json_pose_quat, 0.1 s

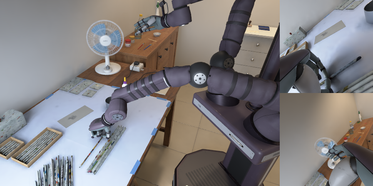R 422 -465 445, 82 -31 -48, -34 -94 3, 114, tips 15 -24 137, 21 109 141, 4 109 141, -13 110 136, -28 111 118. L 702 -215 -4, 0 0 -100, -74 68 0, 0, tips 16 -31 121, 17 -48 122, 7 -36 73, -9 -33 63, -22 -33 57. Camera 789 505 739, -31 -77 -56, -93 36 1
{"right": {"position": [0.422, -0.465, 0.445], "rotation": [0.099, 0.847, -0.140, 0.502], "gripper": 0.114, "thumb": [0.015, -0.024, 0.137], "index": [0.021, 0.109, 0.141], "middle": [0.004, 0.109, 0.141], "ring": [-0.013, 0.110, 0.136], "little": [-0.028, 0.111, 0.118]}, "left": {"position": [0.702, -0.215, -0.004], "rotation": [0.000, 0.402, -0.916, -0.002], "gripper": 0.000, "thumb": [0.016, -0.031, 0.121], "index": [0.017, -0.048, 0.122], "middle": [0.007, -0.036, 0.073], "ring": [-0.009, -0.033, 0.063], "little": [-0.022, -0.033, 0.057]}}

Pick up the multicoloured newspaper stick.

{"right": {"position": [0.430, -0.456, 0.443], "rotation": [0.098, 0.859, -0.125, 0.486], "gripper": 0.095, "thumb": [0.015, -0.012, 0.140], "index": [0.021, 0.096, 0.141], "middle": [0.004, 0.096, 0.141], "ring": [-0.013, 0.097, 0.136], "little": [-0.027, 0.100, 0.121]}, "left": {"position": [0.702, -0.215, 0.008], "rotation": [-0.001, 0.402, -0.916, -0.002], "thumb": [0.016, -0.033, 0.121], "index": [0.017, -0.047, 0.122], "middle": [0.007, -0.035, 0.073], "ring": [-0.009, -0.034, 0.064]}}
